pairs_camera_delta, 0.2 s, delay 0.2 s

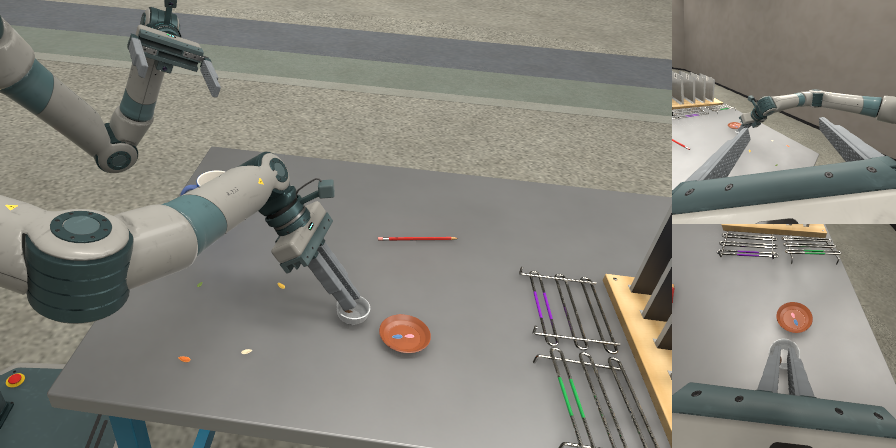R 23 128 951, 54 77 33, -30 55 -78, 13. L -293 -273 1034, 37 63 -68, -82 -13 -56, 128. Camera 703, 6 -81 -58

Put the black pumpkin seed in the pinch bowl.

R: position x=+3 y=-2 z=-5 | L: position x=+0 y=+0 z=+0 rotation rx=+0.0 ry=+0.0 rz=-0.1
